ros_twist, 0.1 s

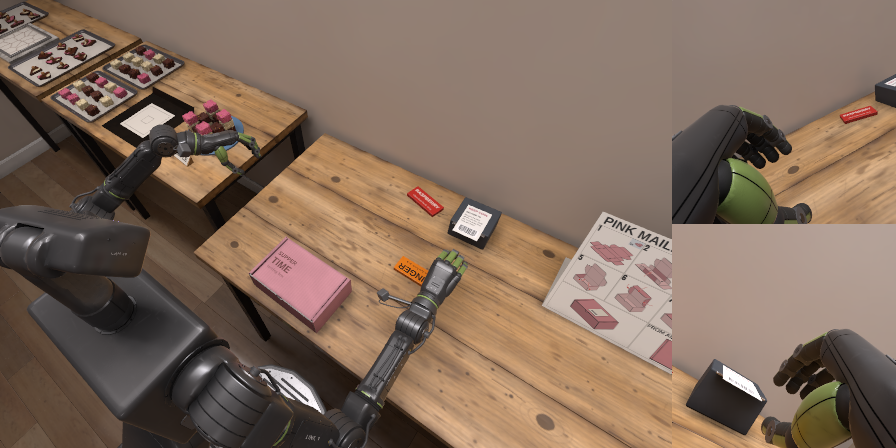R 635 -312 912, 82 4 -56, 57 0 82, 31, tips 15 24 124, 21 70 126, 4 70 125, -13 70 122, -28 72 109. L 504 264 1086, 24 -47 -85, -92 16 -35, 50, tips 15 -14 124, 21 -79 125, 4 -80 125, -13 -80 121, -28 -82 109. Base. Camera 61 -466 1842, 44 42 -80, 61 -79 -8

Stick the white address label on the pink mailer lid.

right_twist: {linear: {x: 0.000, y: 0.000, z: 0.000}, angular: {x: 0.00, y: 0.00, z: 0.00}}
right_gripper: {position: 0.031}
right_thumb: {thumb_x: 0.000, thumb_y: 0.000, thumb_z: 0.000}
right_index: {index_x: 0.000, index_y: 0.000, index_z: 0.000}
right_middle: {middle_x: 0.000, middle_y: 0.000, middle_z: 0.000}
right_ring: {ring_x: 0.000, ring_y: 0.000, ring_z: 0.000}
right_little: {little_x: 0.000, little_y: 0.000, little_z: 0.000}
left_twist: {linear: {x: 0.000, y: 0.000, z: 0.000}, angular: {x: 0.00, y: 0.00, z: 0.00}}
left_gripper: {position: 0.050}
left_thumb: {thumb_x: 0.000, thumb_y: 0.000, thumb_z: 0.000}
left_index: {index_x: 0.000, index_y: 0.000, index_z: 0.000}
left_middle: {middle_x: 0.000, middle_y: 0.000, middle_z: 0.000}
left_ring: {ring_x: 0.000, ring_y: 0.000, ring_z: 0.000}
left_little: {little_x: 0.000, little_y: 0.000, little_z: 0.000}
cmd_vel: {linear: {x: 0.220, y: -0.008}, angular: {z: 0.01}}
